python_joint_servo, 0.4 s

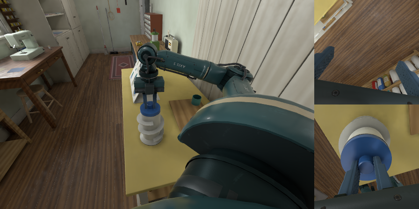R joints 60 75 -49 112 -88 105 79, 382 -372 1008, -5 5 -100, -71 -71 0, 25. L joints 157 8 -130 64 -24 105 -140, 409 81 1344, 0 0 -100, 0 100 0, 110. Torso joints 404. Base. Head -50 38. Camera 85 -66 1344, 51 -60 -62, -76 -64 0
right.servo_j([1.050, 1.316, -0.850, 1.948, -1.542, 1.828, 1.382])
right.gripper.move(0.025)
left.servo_j([2.732, 0.144, -2.265, 1.119, -0.416, 1.831, -2.441])
left.gripper.move(0.110)
torso.move(0.404)
base.move(0.000, 0.000, 0.000)
head.move(-0.870, 0.663)

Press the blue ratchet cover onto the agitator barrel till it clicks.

right.servo_j([1.052, 1.308, -0.852, 1.943, -1.546, 1.838, 1.384])
right.gripper.move(0.036)
left.servo_j([2.731, 0.145, -2.265, 1.121, -0.416, 1.829, -2.441])
head.move(-0.868, 0.663)
